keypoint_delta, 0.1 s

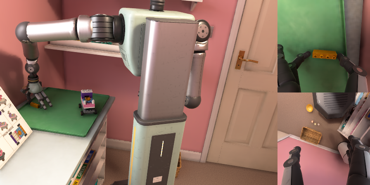R 136 624 1436, 0 100 0, -94 0 -33, 126, tips 0 -75 145, 23 74 147, 0 74 147, -23 74 147. L -572 694 1313, 0 100 0, -90 0 43, 73, tips 0 47 145, 23 -103 129, 0 -45 147, -23 -103 129. Base. Camera 716, 3 39 92, 100 -9 0

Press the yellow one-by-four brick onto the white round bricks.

R500500500500500499500500499 L499501500504500498496500501t500500500i500501500m500500499r500501500 B500500500
